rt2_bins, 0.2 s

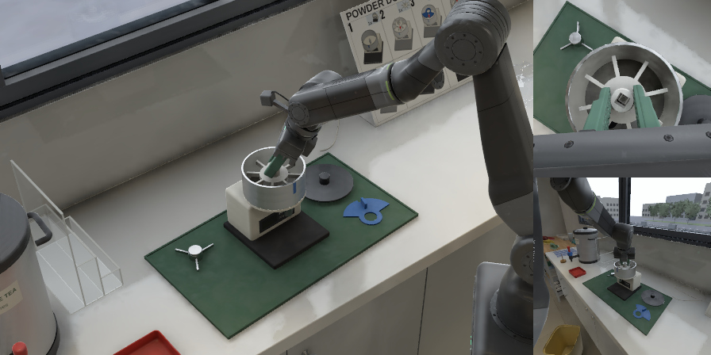R 607 -178 195, 48 -1 -88, -2 -100 0, 26. Camera 276 1210 1367, 18 -74 -64, -98 -21 -4

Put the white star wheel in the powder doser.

0 128 128 124 128 128 128 254
